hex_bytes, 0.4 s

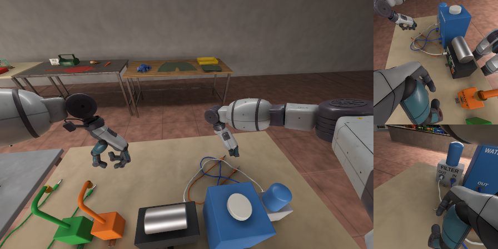R 267 626 503, 35 91 20, 21 13 -97, 13, tips 24 34 133, 26 82 135, 9 54 93. L -302 474 290, -28 86 -44, -88 -41 -24, 10, tips 24 -37 133, 26 -80 135, 9 -54 93. Base. Camera 1547, 0 65 76, 100 0 0

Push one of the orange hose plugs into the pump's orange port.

4DA8F17BC84B7AF46EE448008008008008008008008008008037FD7FA800800800EA7800800800800800800800800800800800800
